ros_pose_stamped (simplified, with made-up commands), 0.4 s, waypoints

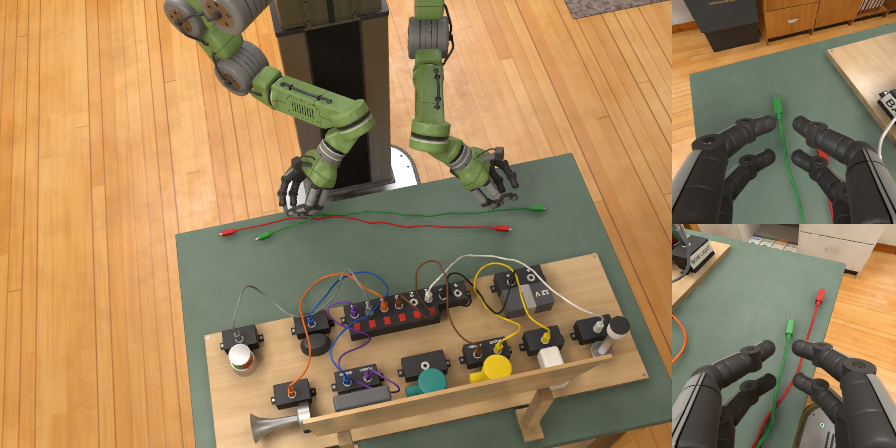R 339 -178 73, 28 -65 -70, -92 -39 -1, 15, tips 18 -15 147, 18 15 146, -18 16 147, -18 -16 147. L 415 295 74, 27 65 -71, 92 -38 0, 15, tips 18 15 147, 18 -15 146, -18 -16 146, -18 16 147. Base. Camera 1217 -135 1496, -49 3 -87, 19 98 -8
right_pose: {position: {x: 0.3387, y: -0.1777, z: 0.0727}, orientation: {x: 0.769, y: -0.511, z: 0.322, w: 0.210}}
right_gripper: {position: 0.0146}
right_thumb: {thumb_x: 0.0184, thumb_y: -0.0152, thumb_z: 0.1467}
right_index: {index_x: 0.0184, index_y: 0.0154, index_z: 0.1463}
right_middle: {middle_x: -0.0184, middle_y: 0.0159, middle_z: 0.1465}
right_ring: {ring_x: -0.0184, ring_y: -0.0160, ring_z: 0.1466}
left_pose: {position: {x: 0.4153, y: 0.2953, z: 0.0737}, orientation: {x: -0.767, y: -0.515, z: -0.319, w: 0.211}}
left_gripper: {position: 0.0146}
left_thumb: {thumb_x: 0.0184, thumb_y: 0.0151, thumb_z: 0.1469}
left_index: {index_x: 0.0184, index_y: -0.0154, index_z: 0.1464}
left_middle: {middle_x: -0.0184, middle_y: -0.0158, middle_z: 0.1464}
left_ring: {ring_x: -0.0184, ring_y: 0.0155, ring_z: 0.1466}
base: {forward: 0.0000, left: 0.0000, turn_left: 0.000}

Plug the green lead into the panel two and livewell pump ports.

right_pose: {position: {x: 0.3540, y: -0.2304, z: 0.0454}, orientation: {x: 0.693, y: -0.525, z: 0.392, w: 0.302}}
right_gripper: {position: 0.0147}
right_thumb: {thumb_x: 0.0184, thumb_y: -0.0156, thumb_z: 0.1461}
right_index: {index_x: 0.0184, index_y: 0.0155, index_z: 0.1463}
right_middle: {middle_x: -0.0184, middle_y: 0.0153, middle_z: 0.1462}
right_ring: {ring_x: -0.0184, ring_y: -0.0163, ring_z: 0.1470}
left_pose: {position: {x: 0.4297, y: 0.3454, z: 0.0442}, orientation: {x: -0.690, y: -0.529, z: -0.390, w: 0.303}}
left_gripper: {position: 0.0148}
left_thumb: {thumb_x: 0.0184, thumb_y: 0.0151, thumb_z: 0.1471}
left_index: {index_x: 0.0184, index_y: -0.0158, index_z: 0.1465}
left_middle: {middle_x: -0.0184, middle_y: -0.0159, middle_z: 0.1463}
left_ring: {ring_x: -0.0184, ring_y: 0.0154, ring_z: 0.1466}
